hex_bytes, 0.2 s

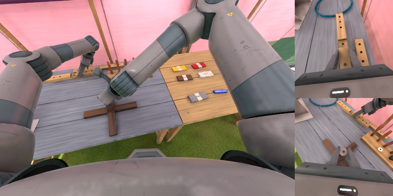R -219 441 316, -57 74 36, 53 0 85, 30. L -504 531 580, -63 76 -18, -27 0 96, 40. Base. Camera 582, 0 83 56, 100 0 0

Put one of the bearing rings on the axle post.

7C67887F0800800800FFF800800800800800800C4E800800800
